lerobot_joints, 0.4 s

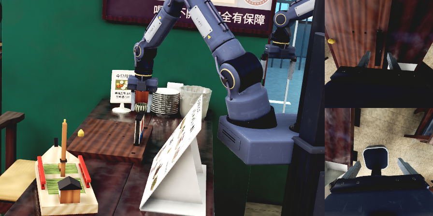R joints -26 20 2 113 -22 59 41, 367 -85 1059, 0 0 -100, 0 -100 0, 110. L joints 18 34 -19 98 -10 39 -45, 415 439 906, 0 0 -100, -34 -94 0, 50. Torso joints 579. Base. Camera -1474 885 1433, 93 -26 -26, -25 -97 8
{"right_j1.pos": -26.3, "right_j2.pos": 20.4, "right_j3.pos": 1.9, "right_j4.pos": 112.7, "right_j5.pos": -21.5, "right_j6.pos": 58.7, "right_j7.pos": 41.3, "right_grip.pos": 100, "left_j1.pos": 18.4, "left_j2.pos": 33.7, "left_j3.pos": -18.7, "left_j4.pos": 98.2, "left_j5.pos": -10.3, "left_j6.pos": 38.9, "left_j7.pos": -45.3, "left_grip.pos": 46, "t1.pos": 578.8, "forward.pos": 0.0, "left.pos": 0.0, "turn_left.pos": 0.0}

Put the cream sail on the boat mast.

{"right_j1.pos": -26.3, "right_j2.pos": 20.3, "right_j3.pos": 1.9, "right_j4.pos": 112.7, "right_j5.pos": -21.5, "right_j6.pos": 58.7, "right_j7.pos": 41.3, "right_grip.pos": 100, "left_j1.pos": 19.9, "left_j2.pos": 37.5, "left_j3.pos": -18.2, "left_j4.pos": 97.8, "left_j5.pos": -9.8, "left_j6.pos": 35.3, "left_j7.pos": -45.6, "left_grip.pos": 46, "t1.pos": 578.8, "forward.pos": 0.0, "left.pos": 0.0, "turn_left.pos": 0.0}
